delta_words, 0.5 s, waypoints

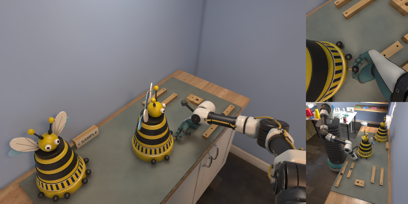R 126 890 802, -54 71 -45, 3 55 84, 19, tips 15 30 124, 24 64 126, 6 64 125, -10 43 56, -22 41 51. Base. Camera 928, -1 63 77, 100 1 0

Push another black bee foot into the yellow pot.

R left 4 down 1 near 2 tipaway 0 close 15t501510497i499495499m500497499r500500500l501499501
